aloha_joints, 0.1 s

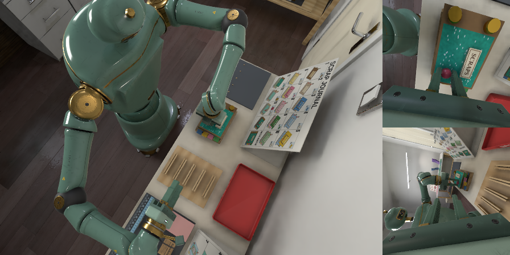R joints 71 68 -43 81 -62 107 136, 523 -317 222, -3 98 -21, 38 -19 -90, 30. L joints 120 9 -106 94 -103 91 -35, 492 -13 75, -1 1 -100, 100 0 -1, 23. Torso joints 186. Base. Camera 577 -313 920, -16 27 -95, 87 50 0
[2.098, 0.151, -1.843, 1.637, -1.800, 1.590, -0.618, 0.21, 1.248, 1.181, -0.758, 1.408, -1.076, 1.861, 2.377, 0.27, 0.186, 0.000, 0.000, 0.000]

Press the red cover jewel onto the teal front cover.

[2.087, 0.148, -1.849, 1.634, -1.808, 1.580, -0.613, 0.11, 1.248, 1.180, -0.758, 1.406, -1.077, 1.862, 2.376, 0.27, 0.186, 0.000, 0.000, 0.000]
